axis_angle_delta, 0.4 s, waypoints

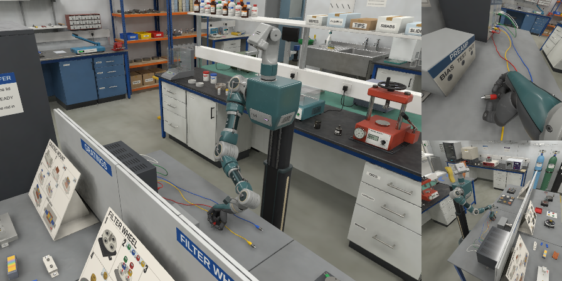R 463 104 -3, 46 -4 -89, -8 -100 1, 14, tips 18 26 106, 18 66 108, 7 44 74, -10 40 68, -21 39 59. Base. Camera 1210 961 946, -59 -69 -42, -77 64 1

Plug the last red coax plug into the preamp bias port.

position: 0.0 0.0 1.8; rotation: 0.58 0.73 0.35 0.3; gripper: 1.2; thumb: 0.0 0.2 0.0; index: 0.0 0.0 0.0; middle: 0.0 0.0 0.0; ring: 0.0 0.0 -0.2; little: 0.1 0.0 0.1
base: 0.0 0.0 0.0
